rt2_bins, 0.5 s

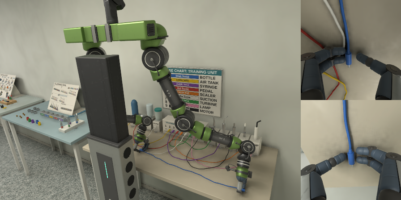R 139 -663 0, 0 0 -100, 100 3 0, 21, tips 0 -19 129, 12 19 130, -12 19 130. L 195 33 1, 1 -1 -100, -96 29 -1, 22, tips 0 20 130, 12 -19 129, -12 -19 131. Base. Camera -835 -817 866, 77 55 -33, 55 -83 -8

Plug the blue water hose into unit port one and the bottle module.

0 128 128 128 128 128 128 209 128 127 129 128 128 128 128 128 128 129 128 130 127 127 128 211 128 128 128 128 129 129 128 128 128 128 128 128
